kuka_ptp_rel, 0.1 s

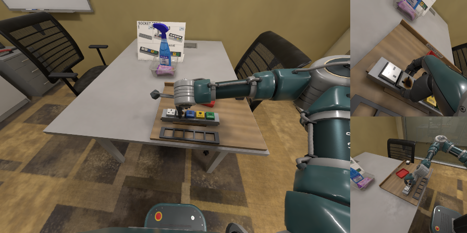R joints 104 31 -108 116 59 -77 96, 520 -11 70, -1 0 -100, 100 -7 -1, 36, tips 16 22 125, 24 72 126, 7 73 125, -10 40 66, -21 39 59. Torso joints 525. Camera 131 0 493, 65 2 -76, 4 -100 0

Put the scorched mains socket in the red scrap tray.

GRIP(19.2)
SET_thumb({thumb_x 0.5, thumb_y 4.1, thumb_z -1.2})
SET_index({index_x 0.0, index_y -1.7, index_z -0.1})
SET_middle({middle_x 0.0, middle_y -1.1, middle_z -0.5})
